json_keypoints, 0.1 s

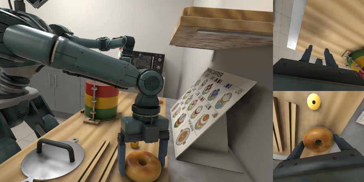R 637 -275 852, 8 -13 -99, 87 50 1, 98. L 435 302 963, 0 1 -100, 17 -99 0, 41. Base. Camera 650 -600 1127, -14 96 -26, 98 18 11
{"right": {"points": [627.7, -260.3, 970.6, 586.0, -304.9, 851.6, 688.5, -245.9, 852.3]}, "left": {"points": [434.4, 301.3, 1083.1, 439.9, 271.8, 962.9, 429.5, 332.0, 963.2]}, "base": [0.0, 0.0, 0.000]}

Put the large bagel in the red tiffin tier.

{"right": {"points": [628.0, -260.0, 970.3, 586.8, -304.0, 851.4, 687.5, -245.9, 851.9]}, "left": {"points": [434.5, 301.3, 1083.0, 440.0, 271.8, 962.9, 429.6, 332.0, 963.2]}, "base": [0.2, 0.0, 0.000]}
